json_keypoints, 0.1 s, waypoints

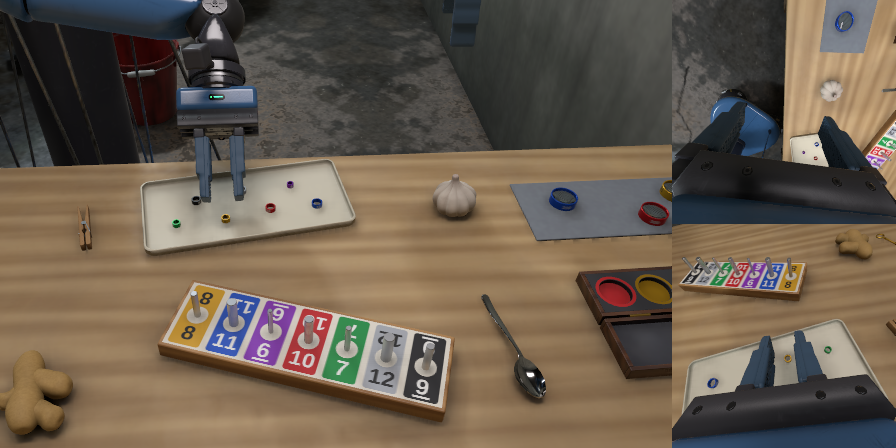R 408 -209 53, 51 -64 -58, -78 -62 0, 28. L 558 91 197, 8 -2 -100, 48 -87 6, 94. Camera 805 -637 546, -35 63 -69, 85 52 4
{"right": {"points": [347.2, -133.1, 123.2, 426.7, -194.5, 53.3, 389.4, -224.3, 53.3]}, "left": {"points": [548.2, 93.2, 316.5, 585.4, 40.7, 200.2, 530.5, 140.4, 193.6]}}

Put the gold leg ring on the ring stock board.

{"right": {"points": [349.6, -134.8, 96.8, 427.7, -196.3, 25.8, 392.0, -224.5, 25.6]}, "left": {"points": [548.2, 93.2, 316.7, 585.4, 40.7, 200.5, 530.5, 140.4, 193.8]}}
